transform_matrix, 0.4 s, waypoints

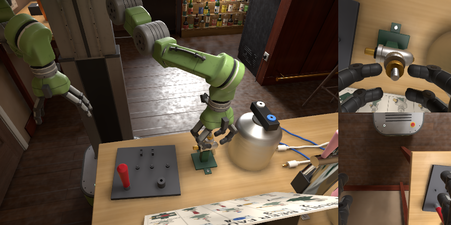R 343 -40 197, 0 0 -100, 0 100 0, 126, tips 18 -74 147, 18 74 147, -18 74 147, -18 -74 147. L 491 411 126, 3 2 -100, -15 99 1, 31, tips 18 23 130, 18 -24 131, -18 -23 131, -18 23 130. Base. Camera 888 189 644, -73 15 -67, 20 98 0
right matrix: -1.000 0.000 -0.002 0.343 0.000 1.000 -0.001 -0.040 0.002 -0.001 -1.000 0.197; gripper: 0.126; thumb: 0.018 -0.074 0.147; index: 0.018 0.074 0.147; middle: -0.018 0.074 0.147; ring: -0.018 -0.074 0.147
left matrix: -0.988 -0.150 0.029 0.491 -0.150 0.989 0.017 0.411 -0.031 0.012 -0.999 0.126; gripper: 0.031; thumb: 0.018 0.023 0.130; index: 0.018 -0.024 0.131; middle: -0.018 -0.023 0.131; ring: -0.018 0.023 0.130
base: 0.000 0.000 0.000

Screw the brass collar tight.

right matrix: -1.000 0.000 -0.002 0.343 0.000 1.000 -0.001 -0.040 0.002 -0.001 -1.000 0.196
left matrix: -0.471 -0.882 -0.004 0.481 -0.882 0.471 -0.002 0.423 0.003 0.002 -1.000 0.126; middle: -0.018 -0.024 0.131; ring: -0.018 0.023 0.131
